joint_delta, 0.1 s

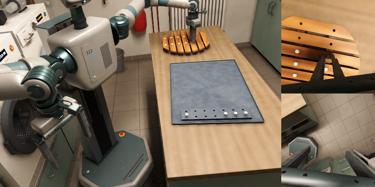R joints -5 112 17 124 -65 87 -143, 402 -450 244, 0 0 -100, 0 -100 0, 128. L joints 77 109 -86 93 -86 81 36, 278 778 55, 0 0 -100, 79 -62 0, 22. Torso joints 673. Base. Camera 901 -672 791, -51 62 -60, 82 56 -12

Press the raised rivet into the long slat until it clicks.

R499500500500500500500500 L499499494499500493500500 B500500500
